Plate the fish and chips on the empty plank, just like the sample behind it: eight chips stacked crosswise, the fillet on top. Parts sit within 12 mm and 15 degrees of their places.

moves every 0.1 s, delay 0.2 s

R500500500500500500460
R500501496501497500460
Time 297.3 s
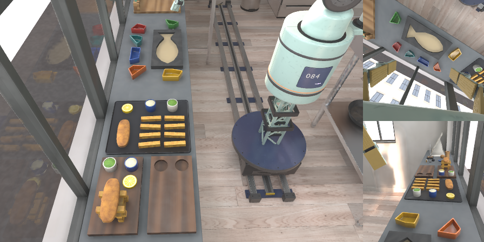C550 R482624531460592500535515408176e583451515

R499503491504492500460
R498506483507486500460
R497508477509480500460
R496509473511476500460
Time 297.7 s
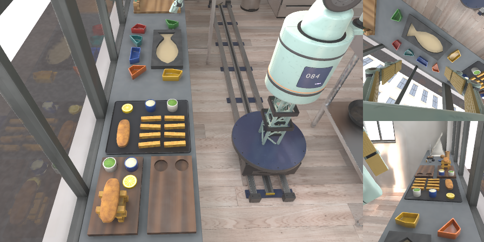C550 R482625527460592500546520414136e582451513

R495510470511475500460
R495510468510476500460
R495510468510476500460
R495509467510475500460
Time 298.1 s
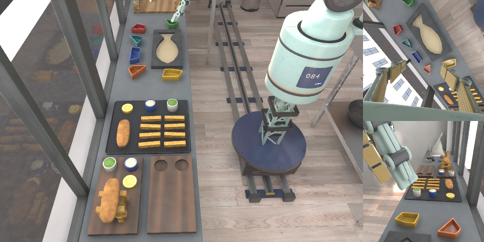C550 R481630517460592501570532436118e578453509

R494508466510475501461
R494508466510475501500
R494507465510475501500
R494508464510474501500
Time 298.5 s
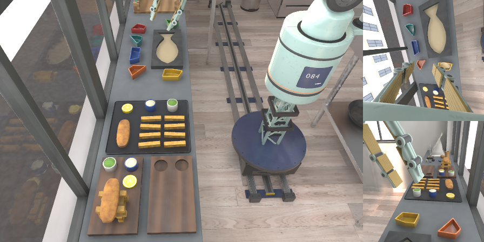C550 R479636501459591501589541478057e571456500

R493508463511474501500
R493508463511474501500
R494508462511474502500
R494509463511474502500
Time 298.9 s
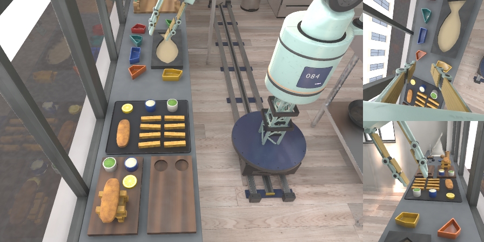C550 R476641487457590499588542521057e566459492

R494508463511473502500
R494509463510473503500
R494510463510473503500
R494510463510474503500
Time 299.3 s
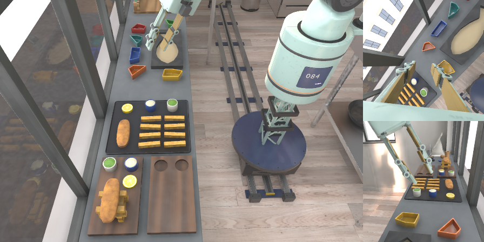C550 R474646471455589498571537560057e561463483

R494511463510474504500
R495513464509473504500
R495516464509473504500
R495520467510474504500
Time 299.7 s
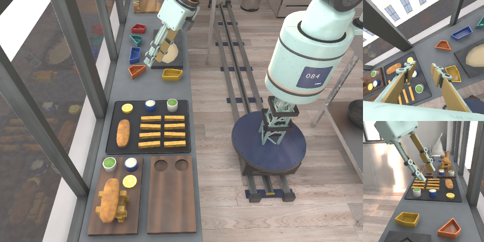C550 R472650457452588495543529585057e557466475

R495524468510474503500
R496529473510474503500
R497534477510474503500
R497532481508477503500
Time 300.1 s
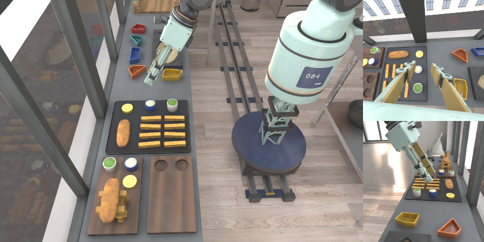C550 R470661442452587490500512599057e547476464

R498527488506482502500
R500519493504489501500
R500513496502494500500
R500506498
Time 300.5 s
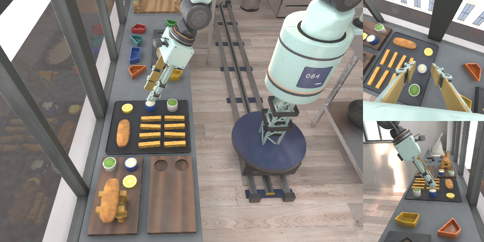C550 R469673436453587487474501597057e540484459

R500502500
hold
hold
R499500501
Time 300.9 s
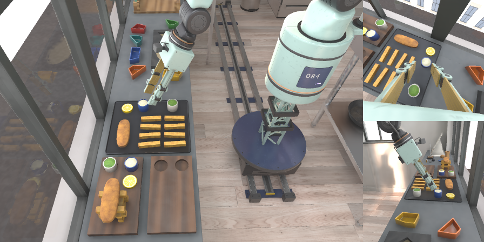C550 R469675435453587486471500596057e537487458

R491500501
R482500501
R481500501
R487502501500500501500
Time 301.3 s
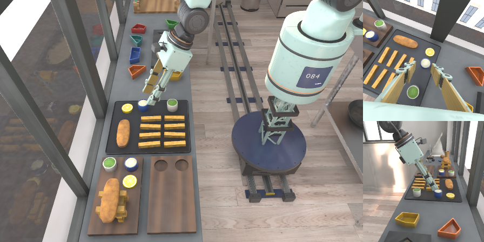C550 R465675435453587486471500596057e536488459

R491510500
R493520499
R494522498
R495518498
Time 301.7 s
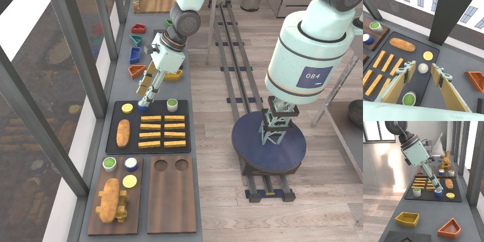C550 R460678435453587486471500596057e534491459

R497511499
R498505500500500500484
R500501500
R500501500
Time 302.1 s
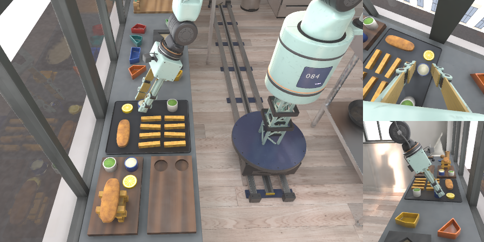C550 R458685435453587486471500596057e528498457

hold
hold
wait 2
R501491498
R504481493
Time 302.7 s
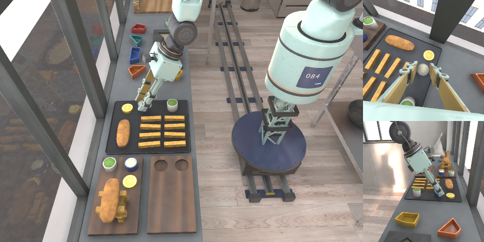C550 R458685435453587486471500596043e528498457

R513477479
R521481464
R525489454
R527494451
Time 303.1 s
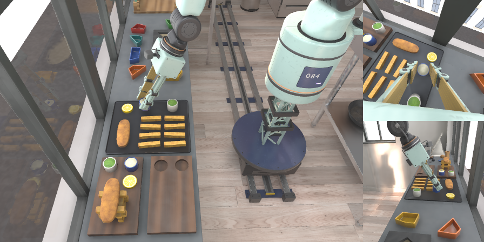C550 R462678429453587486471500596043e533492455

R527498451
R528498451
R528497451
R528497451
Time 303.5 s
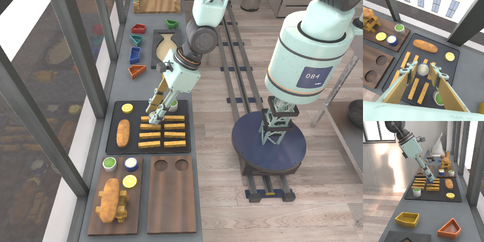C550 R475675405452587487472499596043e546489436

R528497451
R527498451
R527501451
R526503454
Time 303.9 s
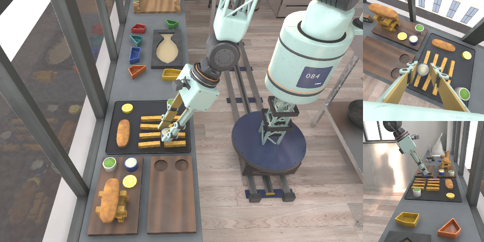C550 R488674384452587487472499596043e557490421

R520505463
R514506474
R508506484
R504503490
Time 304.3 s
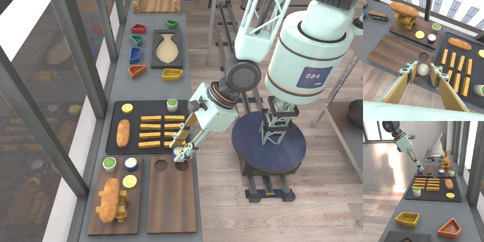C550 R497677368452587487472499596043e565493409

R502501496
hold
hold
R499500500
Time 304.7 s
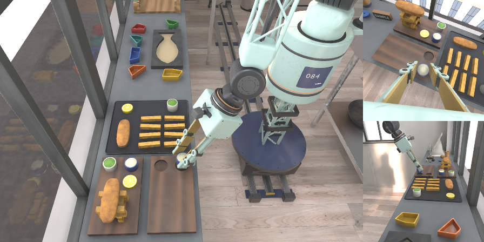C550 R498678365453587486471499596043e566494407

hold
hold
R499506500
R498512500
